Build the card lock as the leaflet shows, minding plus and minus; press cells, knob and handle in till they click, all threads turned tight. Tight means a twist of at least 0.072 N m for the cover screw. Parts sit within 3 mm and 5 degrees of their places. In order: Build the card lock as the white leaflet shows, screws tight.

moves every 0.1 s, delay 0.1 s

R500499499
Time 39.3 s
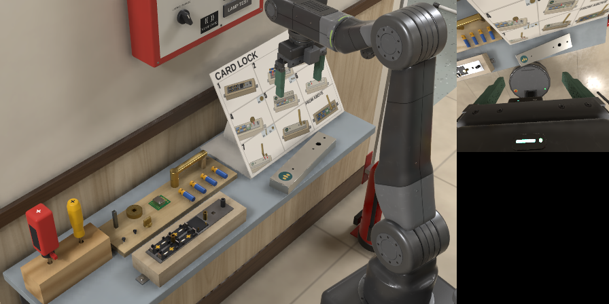C539 R541734604500600500580500560110e577652522

B501505500
B505517500
R499500499 B509532500
B511543500
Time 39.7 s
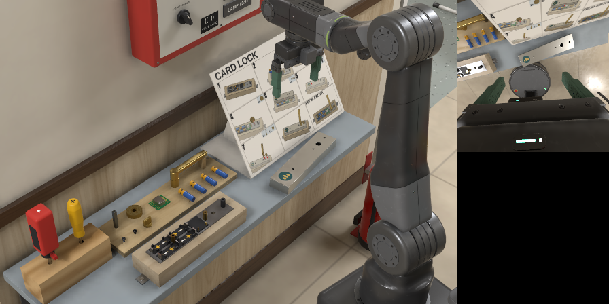C539 R534734601500600500580500560110e570652519

R498500498 B512547500
B512544500
B509535500
B505521500
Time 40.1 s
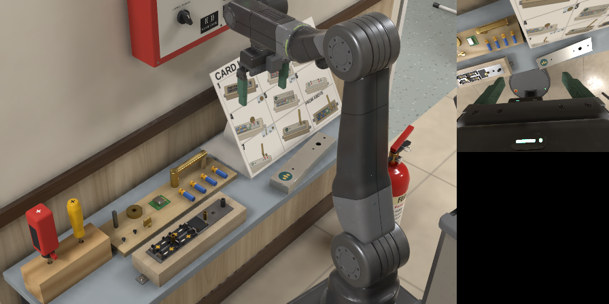C539 R515734593500600500580500560110e552652512

hold
hold
hold
hold
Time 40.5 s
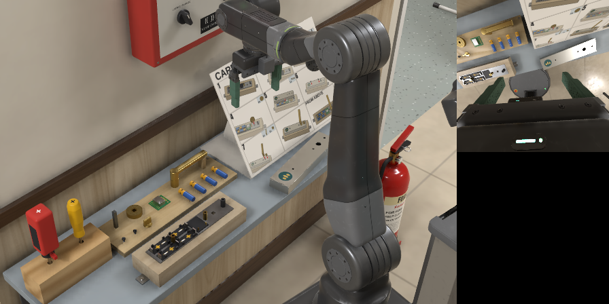C539 R515734593500600500580500560110e551652511

hold
hold
hold
R495505500500499500460
R489512502501498499460
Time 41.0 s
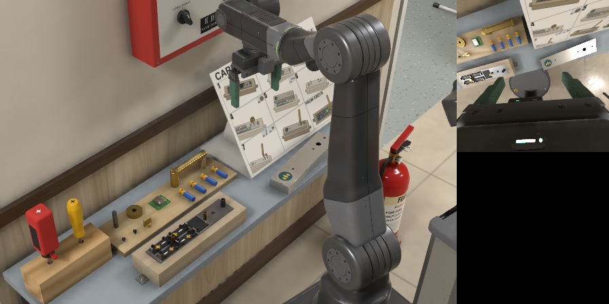C539 R513735593500600500579500561110e550653511

R483520503502497498460
R478525504502496498500
R473530505502496498460
R470534506502495498460
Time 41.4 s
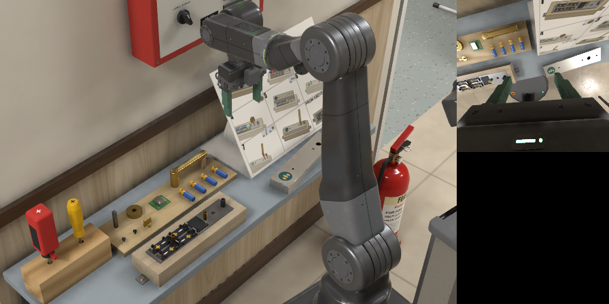C539 R504746595503600503576496565062e543655517

R472535506503495498466
R477533505503495498500
R486531502502496498500
R494530501502496499500
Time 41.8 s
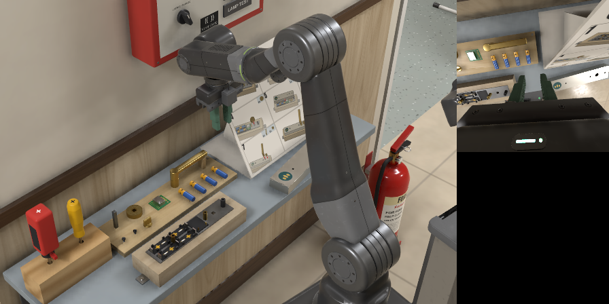C539 R493762597507600506571491570028e532660524

R499526500502497499500
R500521500502498499500
R500515500501498500500
R501511499
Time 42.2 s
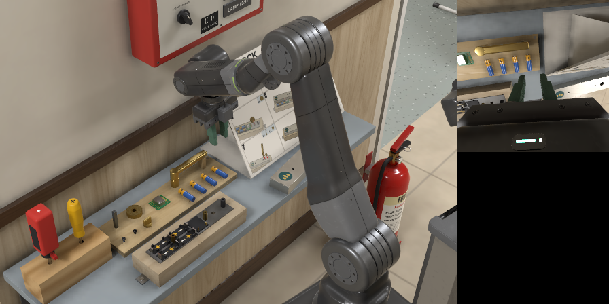C539 R493772598508599509568488573028e529663527

R501506499501499500500
hold
R501499499500500500500
hold
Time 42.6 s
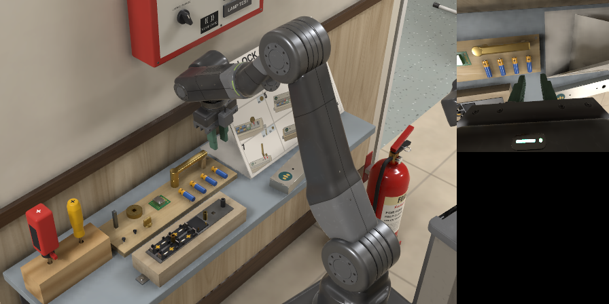C539 R493773598508599509567488573028e528663527

R501500500
hold
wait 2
R501498499
hold
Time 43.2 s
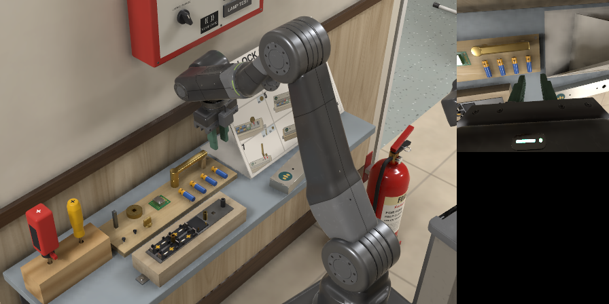C539 R493773598508599509567488573028e528663527

hold
hold
R500507499
R500516499
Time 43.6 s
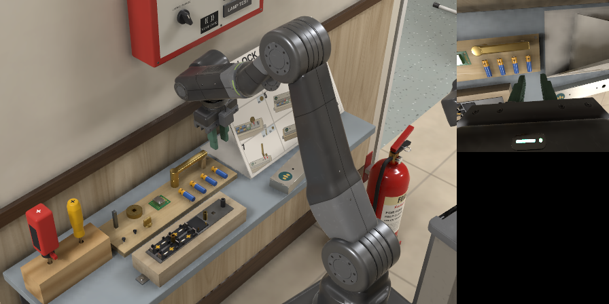C539 R493774598508599509567488573028e528663528

R500524499
R500529499
R500530499
R500529499
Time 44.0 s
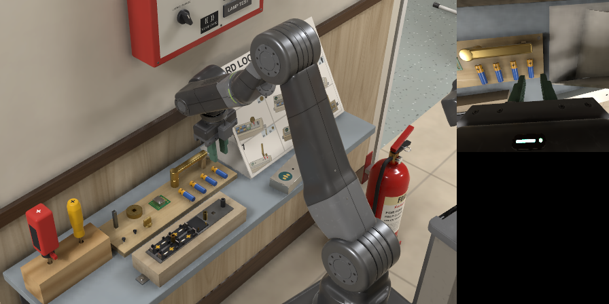C539 R493787597508599509567488573028e523668533

R500525499
R501520500
R502515500
R502510500500501500500
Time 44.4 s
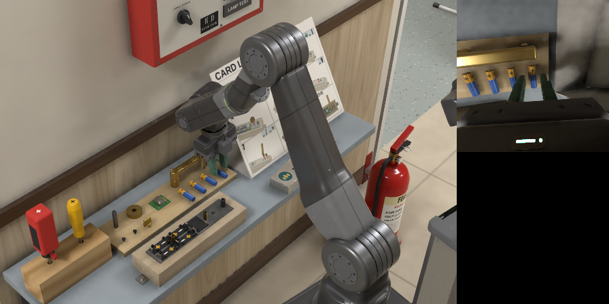C539 R493797598508599509567488573028e519671537

R501505500
hold
hold
R500499499500500500472
hold
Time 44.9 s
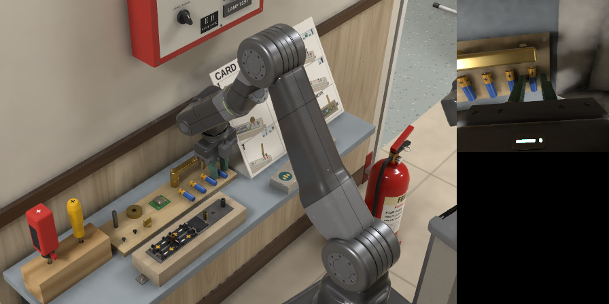C539 R493798598509599509568488573028e519672538

hold
hold
hold
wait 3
R501491499500504501500
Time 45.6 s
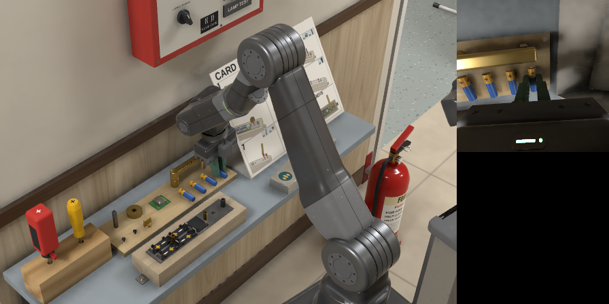C539 R493798598509599509568488573012e519672537

R500482495500509501500
R496480483500515501500
R492482470499521501500
R489484458498527502500
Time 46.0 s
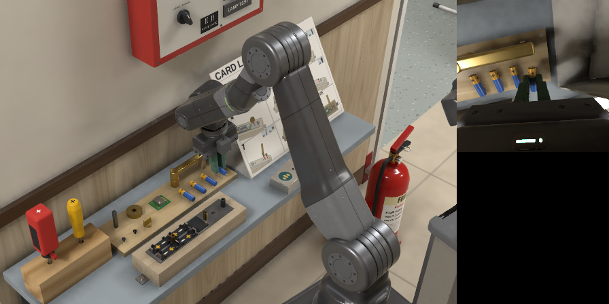C539 R491791593508599507580489559012e521667531

R487486449498532502500
R485486445499534503500
R485486444499535503500
R485486444499534503500
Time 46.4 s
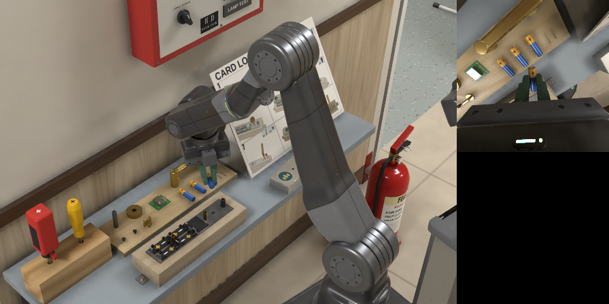C539 R485785570507600502599493514012e525661517

R485488446499533503500
R487493450500531503500
R488497455500528503500
R489499461500524502500
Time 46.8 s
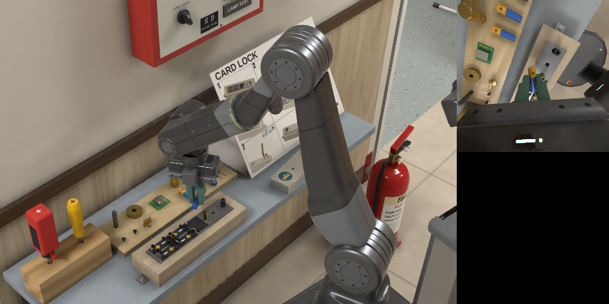C539 R479781547503600500594497466012e529657505

R490500466500521502500
R492503473500517502500
R495505479500514501500
R497508488500511501500
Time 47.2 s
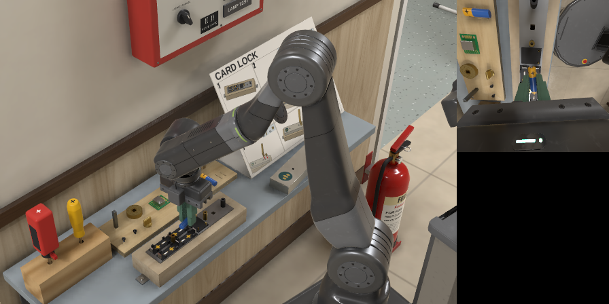C539 R475782533501600500579499439012e529656500

R499509495500507501500
R500506499500503500500
R501502500500501500500
hold
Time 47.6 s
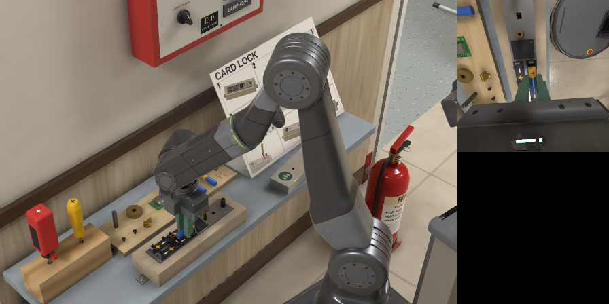C539 R474785531500600500574500432012e527657500

hold
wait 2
R501500500
R500502500
R500503500
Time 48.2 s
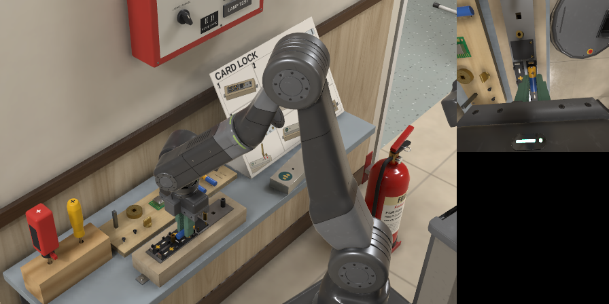C539 R474786531500600500573500432012e526657500

R501504500
R501505500
R501505501
R501504500
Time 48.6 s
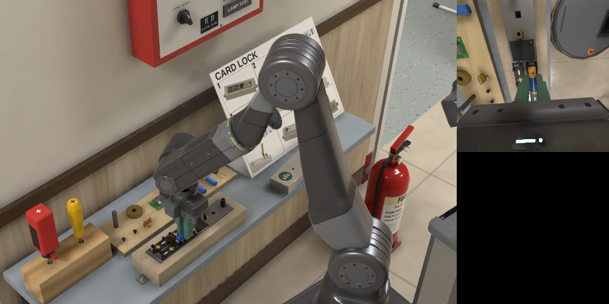C539 R474788531500600500573500432012e524658501

R501504500
R501505500
R501507500
R501507500
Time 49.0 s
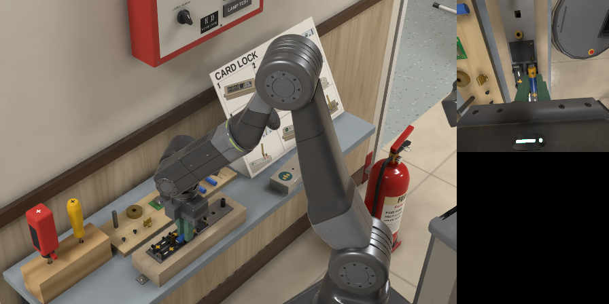C539 R474790531500600500573500432012e523658501

R501505500
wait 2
R501502500500500500510
R501500500500500500505
hold
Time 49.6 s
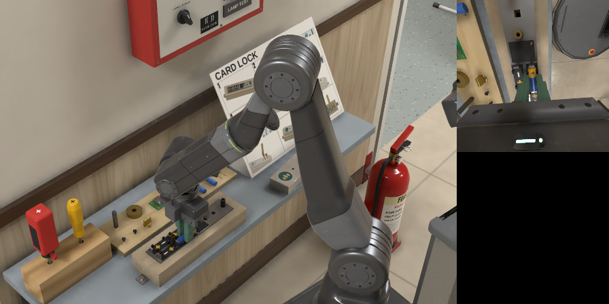C539 R474790531500600500573500432012e523658501

hold
hold
hold
hold
R501490500
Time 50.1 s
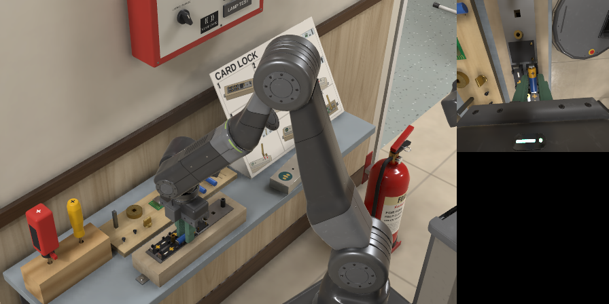C539 R474790531500600500573500432017e523658501

R501481502500497500510
R504481515500486500500
R507486531500475500500
R510493545500466500500
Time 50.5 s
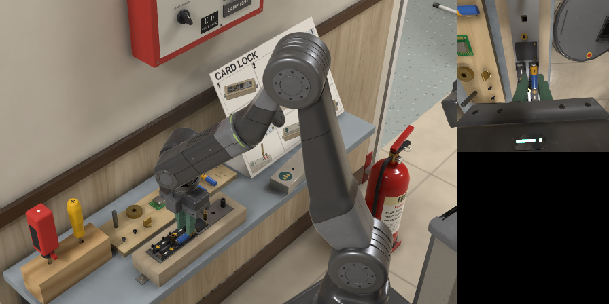C539 R475783536500600500583500444021e528657503

R511499553500461500500
R512505556501459500500
R512509555501459500500
R512511551501461500500
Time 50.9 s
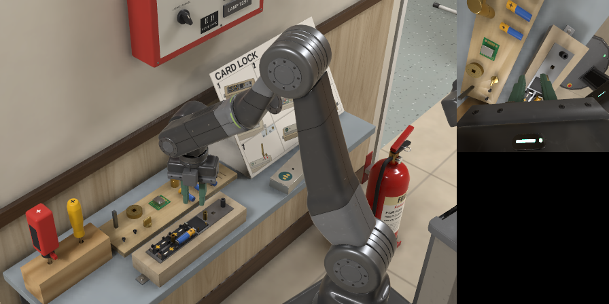C539 R480784559500600500600500500027e525660515

R511512547501464500500
R509512542501468499500
R508510537501472499500
R507508530500477500500
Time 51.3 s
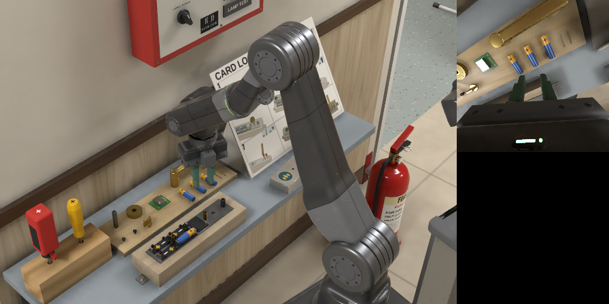C539 R484789579500600500586500551027e522666527

R506506524500481500500
R504505517501486500500
R503503512501490500500
R502501506
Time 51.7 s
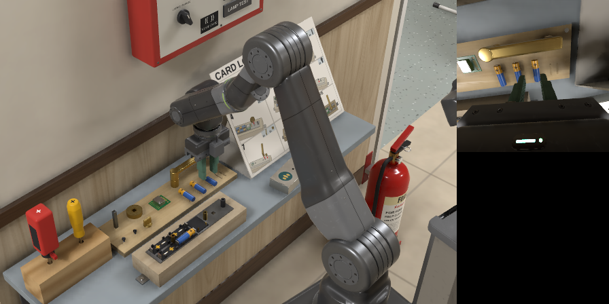C539 R486792589500600500570500571027e521669533

R501501501
hold
hold
R500499500
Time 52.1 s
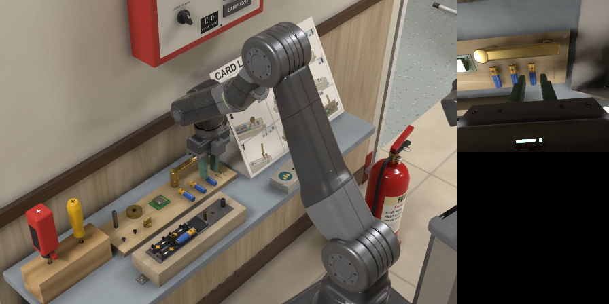C539 R486792590500600500568500573027e521669533

hold
hold
R501503499
R500507499
R500509500
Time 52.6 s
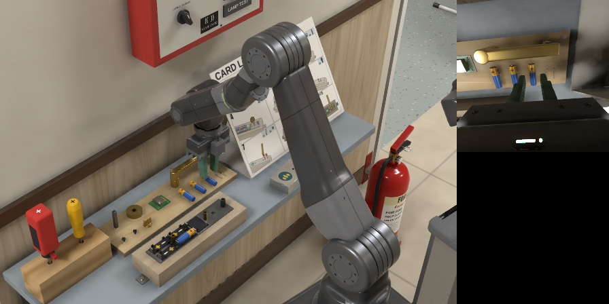C539 R486793590500600500568500573027e520670534

R500509500
R501508499
R500507499
R500504500
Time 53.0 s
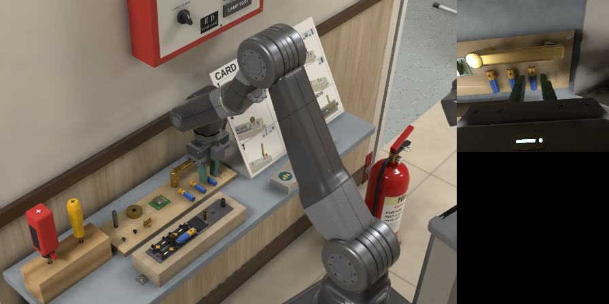C539 R486797590500600500568500573027e518672536

hold
hold
R501500499500500500472
hold
hold
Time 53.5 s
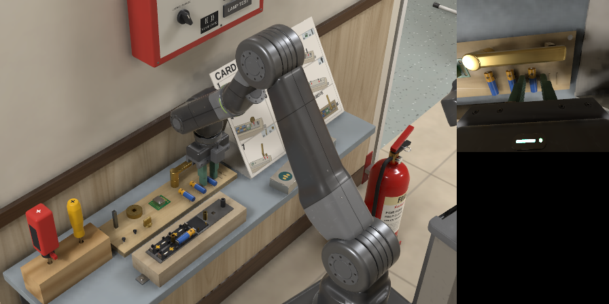C539 R486798591500600500568500573027e518672536

hold
hold
hold
hold
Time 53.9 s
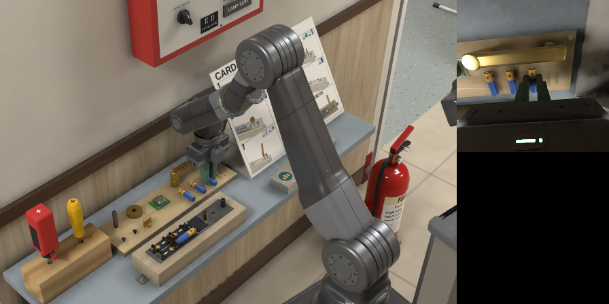C539 R486798591500600500568500573012e518672536

hold
R500490498500495500500
R499482494500488500500
R495481483500481501500
R491484470500474500500
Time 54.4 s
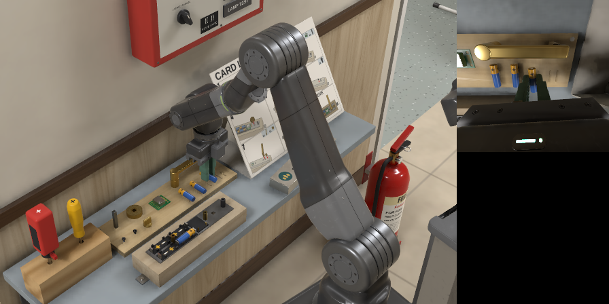C539 R485793587500600500554500584012e520668532

R488486457500467500500
R486488450500463500500
R485489448500462500500
R485490448499461500500
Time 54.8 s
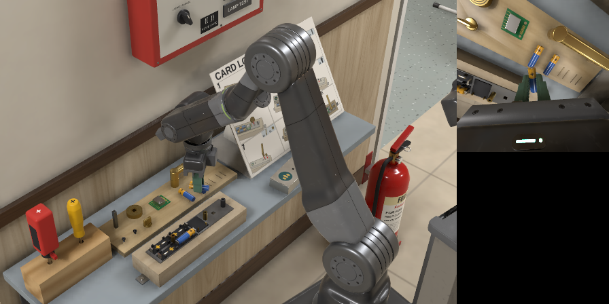C539 R478787566500600501503499600012e522662518

R486490451499463500500
R487490455500466500500
R489492460500471500500
R490494465499475500500
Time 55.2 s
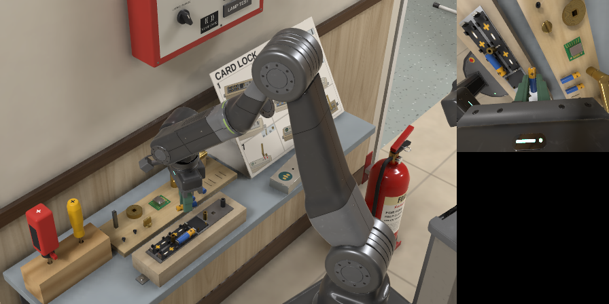C539 R472783546500600501452499588012e524659507

R492497472499479500500
R494500478499483500500
R497505486500487501500
R499508494500491501500
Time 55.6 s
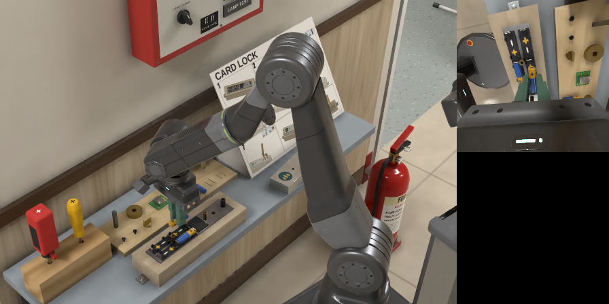C539 R469784536500600501430500571012e524658502

R500506499500495500500
hold
R501500500
hold
hold
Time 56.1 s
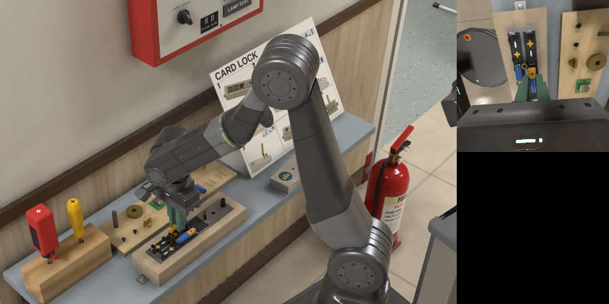C539 R469786536500600501427500568012e523659502

hold
hold
hold
R501499501
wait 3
R501501500
R501503499
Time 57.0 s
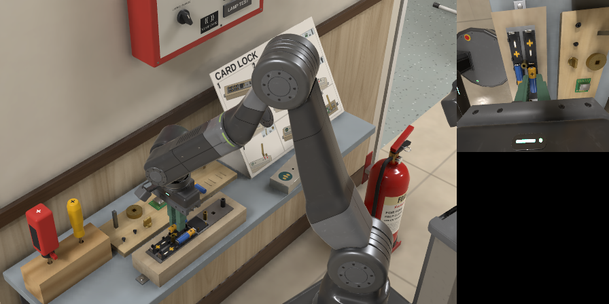C539 R469786536500600501427500568012e522659503

R500504499
R500504500
R501504500
R502505500
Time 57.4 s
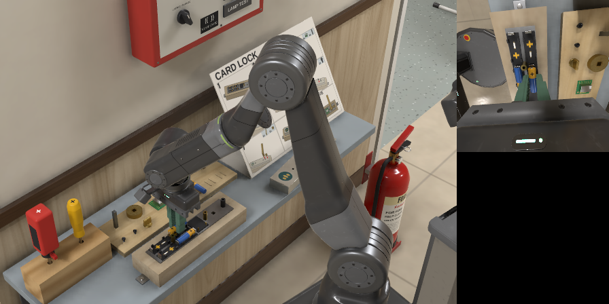C539 R469788536500600501427500568012e521660503

R501505500
R501505500
R501506500
R501507500
